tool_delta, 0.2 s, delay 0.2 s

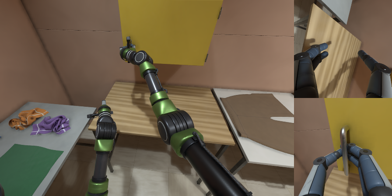R -117 245 796, -14 0 99, 99 0 14, 0, tips 0 0 141, 12 2 144, -12 1 145. L -259 554 549, -32 62 72, -8 -77 63, 76, tips 0 47 146, 12 -45 147, -12 -45 147. Base. Head 7 39. Camera 1475, 0 63 78, 100 0 0

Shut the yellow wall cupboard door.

R500501507500500500501t500517491i500485492m500484491 L500500500500500500501t500499500i500500500m500500500
